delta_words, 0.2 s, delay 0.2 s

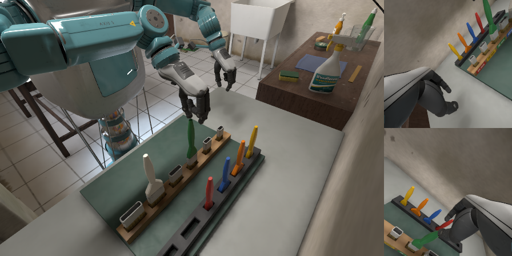R -1 313 394, 5 100 -6, 72 -8 -69, 12, tips 15 28 124, 15 66 125, 7 43 74. L 113 403 692, 0 100 0, -65 0 76, 14, tips 15 -26 124, 15 -68 125, 6 -43 74. Base. Camera 562, -2 67 75, 100 3 0

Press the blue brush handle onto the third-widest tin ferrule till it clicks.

R right 60 down 33 near 50 ccw 1 tipright 1 open 2t500498500i500501500m500500500 L right 0 open 1t500500500i500500500m500500500
